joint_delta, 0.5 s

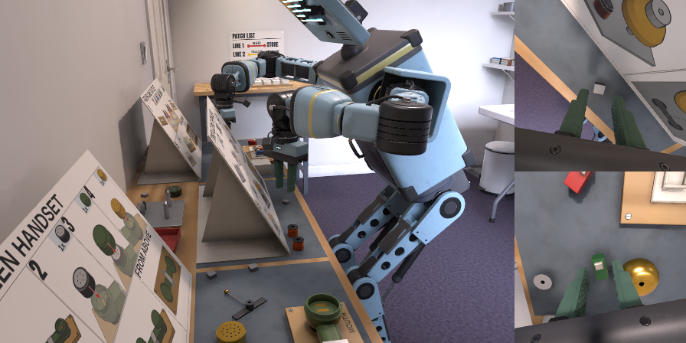R joints 133 45 -105 101 -83 82 40, 525 -235 36, 0 0 -100, -25 97 0, 30. L joints 130 70 -96 130 94 -90 97, 399 304 53, 1 0 -100, 60 -80 0, 30. Torso joints 356. Base. Camera 578 1295 460, -10 -93 -34, -99 12 -3

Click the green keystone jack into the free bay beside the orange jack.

R480499494498484483501470
